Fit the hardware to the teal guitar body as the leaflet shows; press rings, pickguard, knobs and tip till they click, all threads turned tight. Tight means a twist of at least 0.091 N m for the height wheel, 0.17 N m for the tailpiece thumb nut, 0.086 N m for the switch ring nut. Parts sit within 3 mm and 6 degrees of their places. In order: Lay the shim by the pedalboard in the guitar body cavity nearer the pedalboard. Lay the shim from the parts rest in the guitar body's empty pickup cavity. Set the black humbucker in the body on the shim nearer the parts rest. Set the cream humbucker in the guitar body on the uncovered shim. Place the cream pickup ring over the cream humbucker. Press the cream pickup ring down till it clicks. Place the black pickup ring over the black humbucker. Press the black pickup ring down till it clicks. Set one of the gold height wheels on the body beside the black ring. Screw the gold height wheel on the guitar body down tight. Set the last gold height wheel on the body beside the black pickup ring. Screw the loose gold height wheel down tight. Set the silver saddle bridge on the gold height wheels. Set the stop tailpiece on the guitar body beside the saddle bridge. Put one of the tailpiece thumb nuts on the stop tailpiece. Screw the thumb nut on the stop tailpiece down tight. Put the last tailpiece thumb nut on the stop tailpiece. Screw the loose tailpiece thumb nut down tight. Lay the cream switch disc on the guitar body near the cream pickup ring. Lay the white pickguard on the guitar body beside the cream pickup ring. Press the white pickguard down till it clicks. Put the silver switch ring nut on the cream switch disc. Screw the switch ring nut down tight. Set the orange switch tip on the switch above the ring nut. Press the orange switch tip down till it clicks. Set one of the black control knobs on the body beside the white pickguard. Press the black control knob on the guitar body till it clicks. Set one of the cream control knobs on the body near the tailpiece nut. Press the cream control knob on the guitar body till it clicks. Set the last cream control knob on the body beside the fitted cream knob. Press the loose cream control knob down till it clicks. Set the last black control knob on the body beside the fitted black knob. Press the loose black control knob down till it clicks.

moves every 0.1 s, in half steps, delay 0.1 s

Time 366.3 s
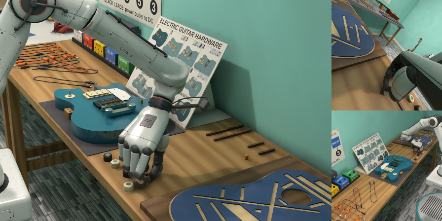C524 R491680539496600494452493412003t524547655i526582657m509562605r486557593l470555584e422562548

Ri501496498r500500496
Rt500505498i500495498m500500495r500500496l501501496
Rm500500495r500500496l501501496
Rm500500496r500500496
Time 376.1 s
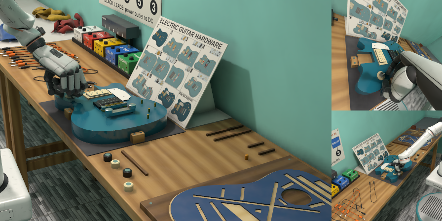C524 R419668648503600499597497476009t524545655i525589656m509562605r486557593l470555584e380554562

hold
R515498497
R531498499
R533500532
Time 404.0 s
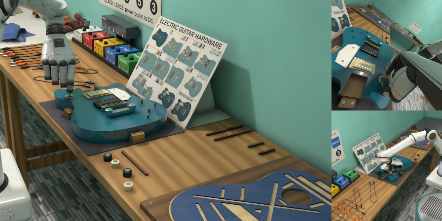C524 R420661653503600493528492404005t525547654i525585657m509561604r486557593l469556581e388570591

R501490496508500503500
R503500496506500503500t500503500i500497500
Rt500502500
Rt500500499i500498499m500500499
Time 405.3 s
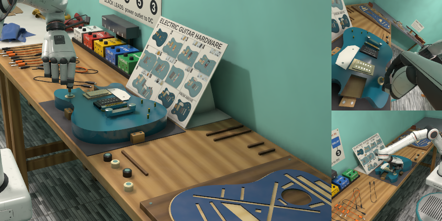C524 R420660653501600496528496404000t524559654i527573656m509561602r486557591l470556582e388568588

Rt500502498i501497498m500500495r500500496l501501496
R500504498t500499500i501500500m500500496r500500496l500501497
R500510498t500499500m500500496r500501496l500500497
R500514498i500500499m500501497l500501498
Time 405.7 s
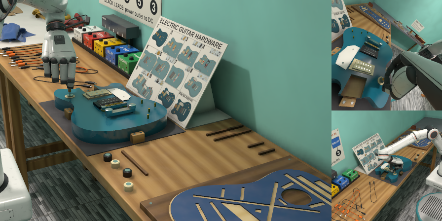C524 R420661653501600496528496404000t524557654i527574657m509562596r486557586l470557577e388568589

R498514498m500501499r499502498l500500499
R498518498t502509495i502491495m500500502r499501501l500500501
R498520498t503518491i503483490m500500501r499501500l500500501
R500524498t504523488i504478487m500501498r500501498l500501499
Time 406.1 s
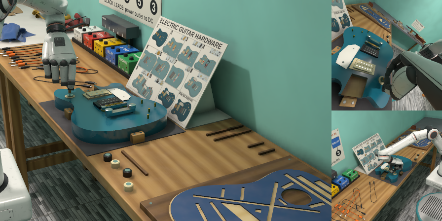C524 R420662653501600497528497404000t525558652i529574654m509562595r486558585l469558577e388568589

R500528498i503478488m500501496r500501497l501501497
R498532498m500501496r500501497l501501497
R499534496m500501497r500501497l500501498
R499534496t501499503i499501504m500499514r500498512l501497510
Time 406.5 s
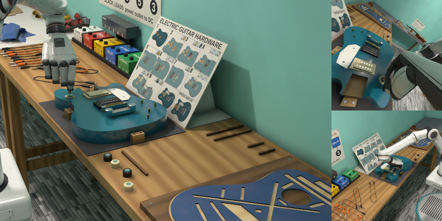C524 R420662654502600498528497404000t523558651i527573652m509563591r486560582l469559574e388568589

Rt501499504l501496511
R498536498
hold
R499534496
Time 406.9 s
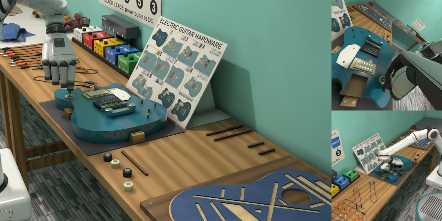C524 R420663654502600498528497404000t523558651i527573652m509562605r486557594l470555585e388568589

hold
R499532496t502502500i500498501m500500499r500500498l500500499
R499522496t504511496i502490496m500500495r500500496l501500496
R499506496t504518491i503483491r500500496
R501486496t504518492m500500495r500500496l501501496
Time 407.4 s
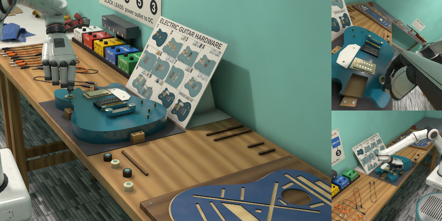C524 R420663654502600497528497404000t524558650i528573652m509562602r486557591l470555582e388569589

R501468496i502484491m500500496r500500497
R502456486500502500500t503510495i501492495m500500499r500500499l501500499
R505458470500506500500t501493502i498509501m500500505r500500503l500500502
R510466435500512500500t501482503i497520503m499500508l500499505
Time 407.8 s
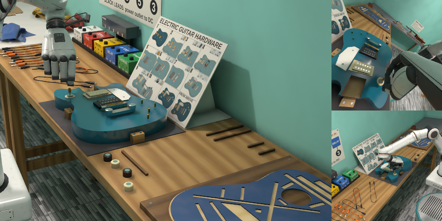C524 R420656652501600497528496404000t524558652i528573653m509562598r486557588l470556579e388566585

R514472399498514500500t500481504i496519504m500499505r500500503l499500504
R514480377498516500500i498512502m500500503r500500503l500500503
R515488369498518500500t500496500m500500501
R518494365496520499500
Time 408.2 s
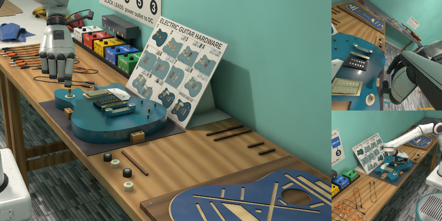C524 R423651630501600497517497402016t524540655i524594657m509562605r486557593l469556584e387555566

R522496366496520501500
R527500369496520501500
R535504370494520499500
R545510374494520499500
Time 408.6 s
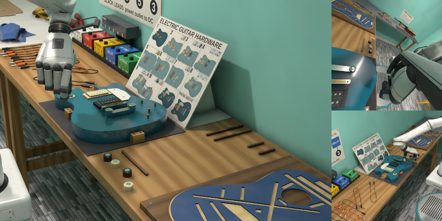C524 R428651602500600497503497400017t524539655i524594656m509562605r486557593l470556585e384550547

R556514380496520499500
R570522391496520501500
R580532404494520499500
R588548426494518499500
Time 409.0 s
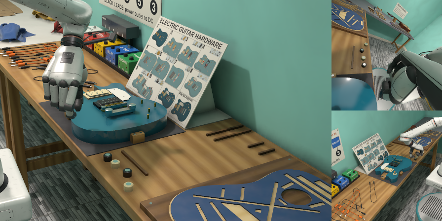C524 R441655578499600497488496401017t524539655i524594656m509562605r486557593l470556585e383550541

R584560448494514499500
R566566469496510497500
R541562485498508498500
R521546496499504496500
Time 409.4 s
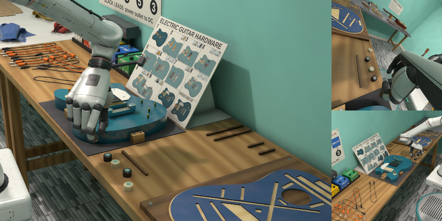C524 R457668568497600495478494403017t524539655i524594656m509562605r486557593l470556585e395552549

R509530497499502496500
R502512498
R500502500
hold
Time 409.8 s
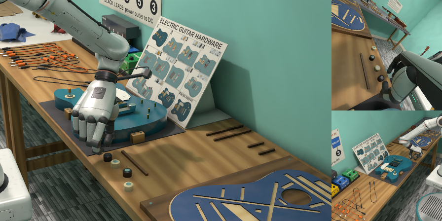C524 R459673568499600494476494403017t524539655i524594656m509562605r486557593l470556585e397553551

hold
hold
hold
R500500498
hold
R500500500
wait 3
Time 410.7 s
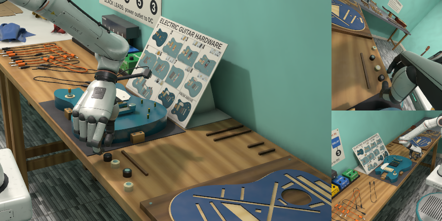C524 R459673568499600494476494403017t524539655i524594656m509562605r486557593l470556585e397553551

R501502496
R501506494
R503508492500500502500
R503508492
R503508496
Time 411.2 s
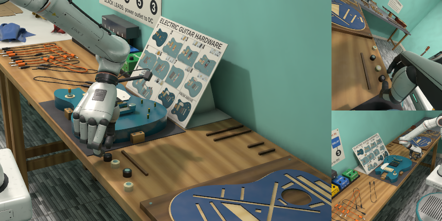C524 R459675567498600494476493403017t524539655i524594656m509562605r486557593l470556585e399553551

R502510498
R502510498
R502510498
R502510498
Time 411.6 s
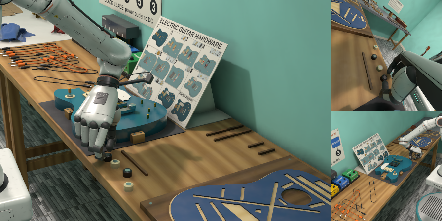C524 R460677567498600494476493403017t524539655i524594656m509562605r486557593l470556585e400554552

R502510498
R503510496
R501510496
R500510498
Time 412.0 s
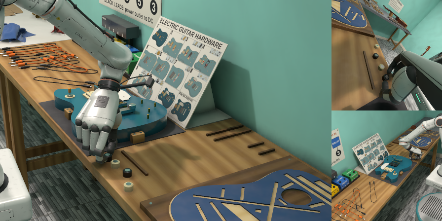C524 R460680567498600494476494403017t524539655i524594656m509562605r486557593l470556585e401554553

R500510500
R500510498
R498498498
hold
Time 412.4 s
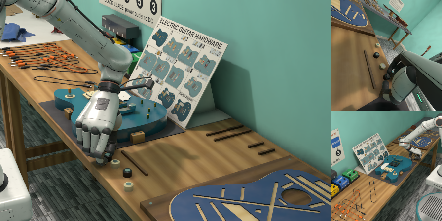C524 R460680567498600494476494403016t524540654i524594656m509562605r486557593l470556585e402554553

Rt500499501
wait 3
R500498498
R502498498t500503500i500498500
Rt500505500i500495500
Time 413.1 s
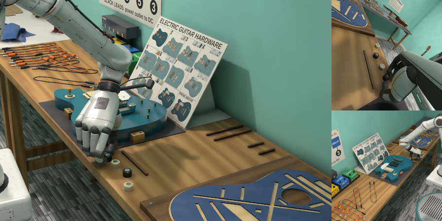C524 R461680567498600494477494403016t524540655i524594656m509562605r486557593l470556585e402554553

hold
Rt500503500i500495500
Ri500495500
Rt500502500i501495500
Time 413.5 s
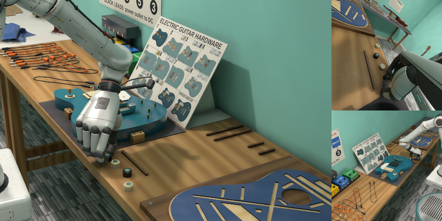C524 R461680567498600494476494403009t524544655i525588657m509562605r486557593l470556585e402555553

Rt500499499i500499499
Rt500501498i500498498m500500497r500500498l500500498
Rt501504497i501495497m500499495r500500496l501500496
Rt501505498r500500496l501501496
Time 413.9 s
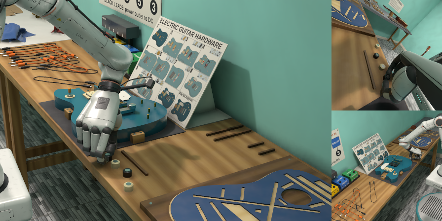C524 R461680567498600494476494403008t524544653i525587656m509561602r486557591l470556583e402554553

Rt501506499i501494499m500500495r500500496l501501496
Rm500500495r500500496l501501496
Rt501506499i501494498m500500496r500501496
Rt501507498i501493497m500500496r500501496l500501497
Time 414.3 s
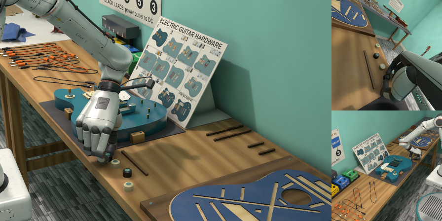C524 R461680567498600494476494403007t525545654i525586657m509561596r486557586l470557578e402555553

Rm500500496r499501496l500501497
Rm500500496r499501496l500501497
R498492498m500501497l500501497
R498484498m500502498r500502498
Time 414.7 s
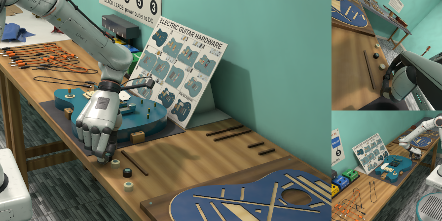C524 R461680567498600494477494403007t525545654i525586656m509561591r486558581l469558574e402554553

R500480498
R500476500m500502498r500502499l500501499
R502470502
R507460507500498500500
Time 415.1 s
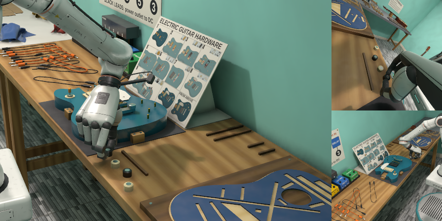C524 R461674567498600494476494403008t525545654i525586656m509564589r486560580l469560572e399553551

R525450529500496500500
R545444555500494500500
R559454580500490500500
R562470596500488500500
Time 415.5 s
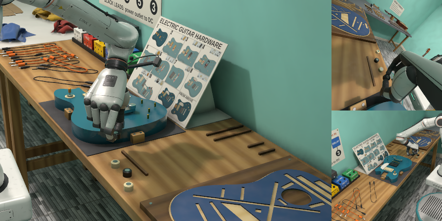C524 R470664578499600494481494402009t525545654i525586656m509564589r486561580l469560572e402555555

R558484606500490500500
R553492611502490498500
R545496614502488498500
R536496616502486498500
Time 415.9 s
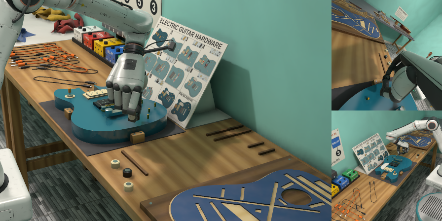C524 R481661601498600493489493401009t525545654i525586656m509564589r486561580l469560572e413564570

R526500616502488498500
R516502619502488498500
R502504614503490496500
R491504606505490497500
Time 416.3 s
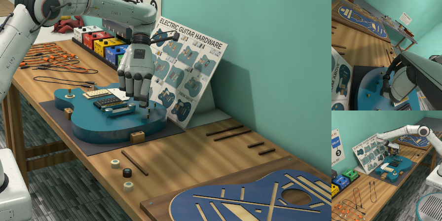C524 R485661626499600493497493400009t525545654i525586656m509564589r486561580l469560572e419577585

R483506584504492499500
R479508563504494499500
R481508539502494498500
R486508520502496500500
